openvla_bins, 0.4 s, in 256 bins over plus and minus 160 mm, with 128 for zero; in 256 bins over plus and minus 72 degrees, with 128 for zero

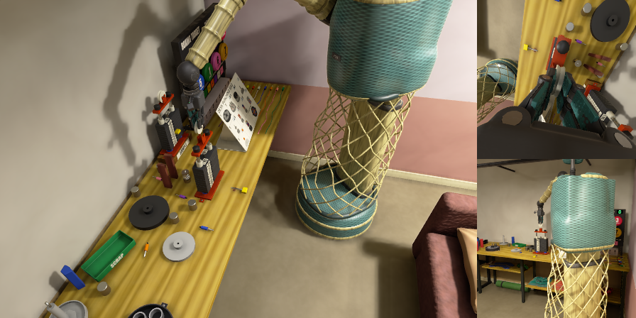R -175 -158 1336, 7 72 69, -95 -16 27, 13. Base. Camera 1194, -7 -72 -69

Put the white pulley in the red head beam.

129 131 130 128 128 128 1 128 128 128
